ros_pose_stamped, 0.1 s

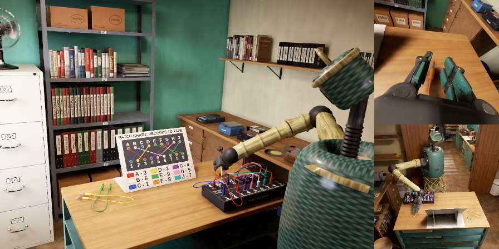R 817 -484 883, 65 -50 -58, -61 -80 1, 31. Camera -149 907 1575, 64 -72 -26, -74 -67 5
pose: {position: {x: 0.8173, y: -0.4838, z: 0.8828}, orientation: {x: 0.842, y: -0.282, z: 0.435, w: 0.151}}
gripper: {position: 0.0307}

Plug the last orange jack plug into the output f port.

pose: {position: {x: 0.8167, y: -0.4838, z: 0.8712}, orientation: {x: 0.842, y: -0.282, z: 0.434, w: 0.151}}
